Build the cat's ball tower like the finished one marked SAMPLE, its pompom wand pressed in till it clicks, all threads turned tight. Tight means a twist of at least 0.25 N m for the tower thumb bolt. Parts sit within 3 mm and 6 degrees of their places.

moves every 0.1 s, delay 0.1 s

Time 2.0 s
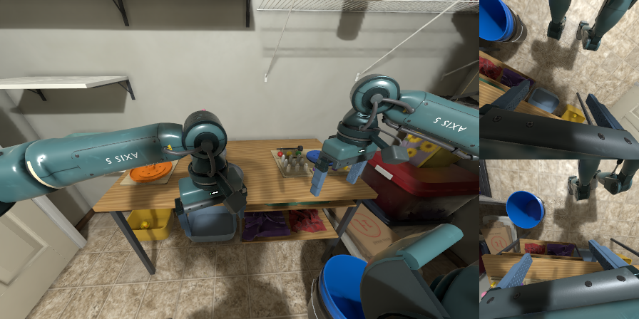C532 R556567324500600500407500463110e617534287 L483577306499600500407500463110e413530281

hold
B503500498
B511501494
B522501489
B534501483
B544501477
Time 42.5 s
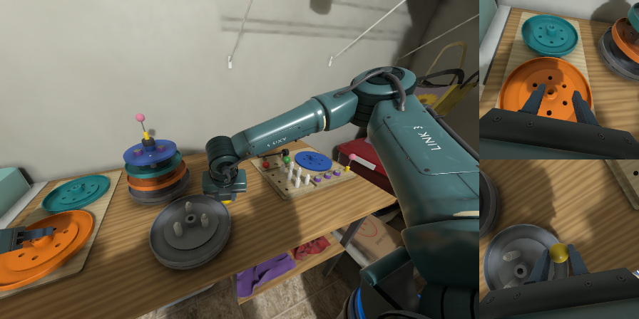C532 R485592336498594534600500508034e558513324 L362595312487571570598500518052e365544200

R467496455500505500500
R466496455500505501500
R467497456499505501500
R469504458499504500500e452498488
R474516465500504500500
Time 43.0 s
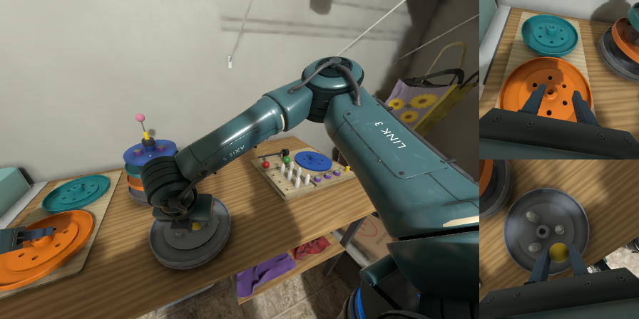C532 R467590312500594534600500499034e534510322 L362595312487571570598500518052e365544200

R482524476500504500500
R491526488500503500500
R497520496
R500510500
hold
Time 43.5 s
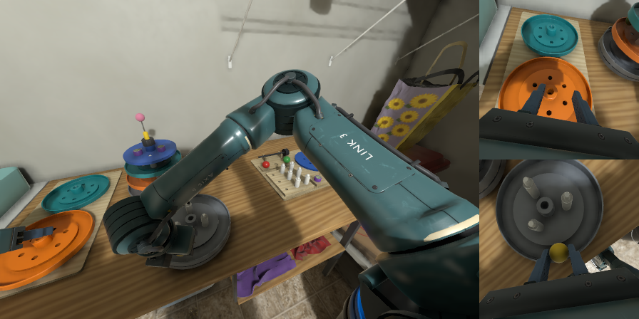C532 R461600304502594535600500494034e518514318 L362595312487571570598500518052e365544200

hold
R500500500
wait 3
R499506500 L494507502500503500500
R498512499 L489514504500506500500
R498514499 L488519505500506500500
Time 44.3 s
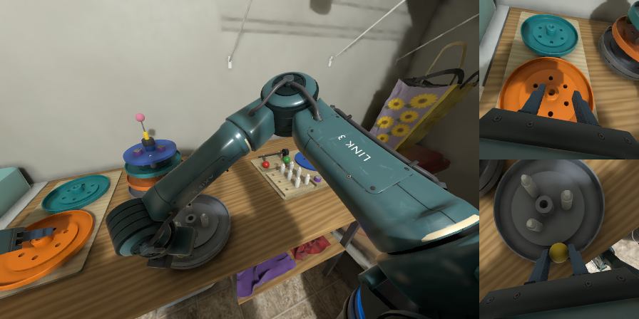C532 R461602304502594534600500495034e518515319 L360597312489571570599500516052e365544200

R500511499 L491518504500505500500
L495517501
R500502500 L498515500
L500509500
hold
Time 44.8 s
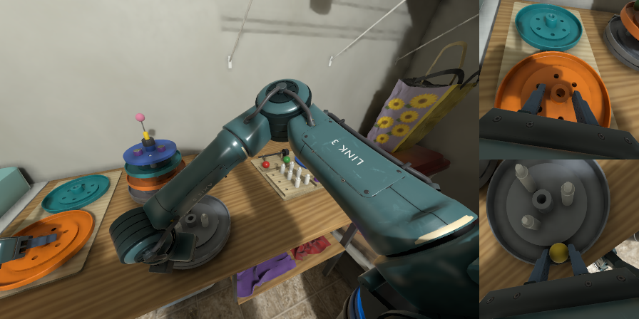C532 R461605303502594535600500495034e516517319 L357605314493571570600500510052e365546203

hold
L500500500
R500501500499501500510 L500500500500500500473
R500501500499501500508
R500500500500500501500
hold
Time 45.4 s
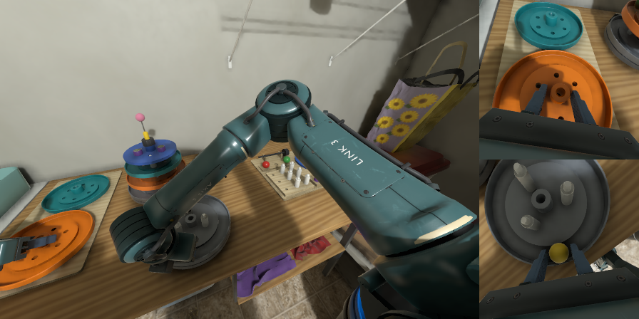C532 R461606303503594534600500494042e516518319 L357606313493571570600500510042e365546203

hold
hold
R500498501 L500497500500500500492
R500489500 L500486500
R502480501499499500500 L502472501e499490496
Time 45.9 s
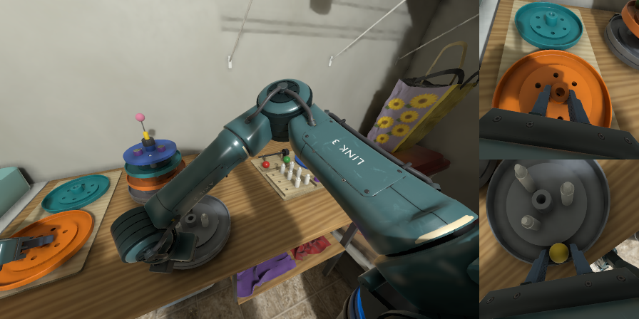C532 R461605303502594534600500494042e517517319 L357605313493571570600500510032e365546203

R513475509498497500500 L512461502
R525477519496495500500 L524458504
R537485527495494500500 L539469506
R542493531495494500500e560496511 L549483507
R545498533496494499500 L555492508
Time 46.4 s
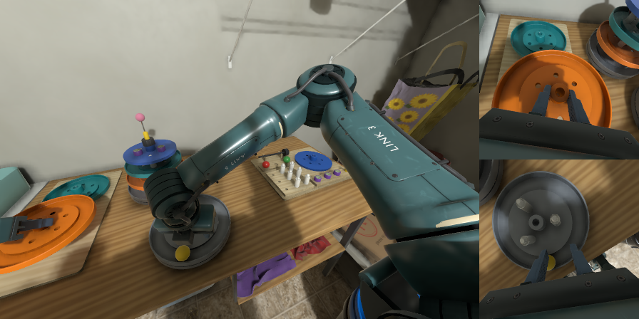C532 R472595312499596529600501501042e533512323 L369588315493571570599500510032e365542202

R545499533496494499500 L557495508
R545499532495495499500 L557497508
R545498533495495499500 L557496508
R546498533496494499500e556508489 L557496508499500499500
R546499533496494500500e551510486 L556496508e504500543
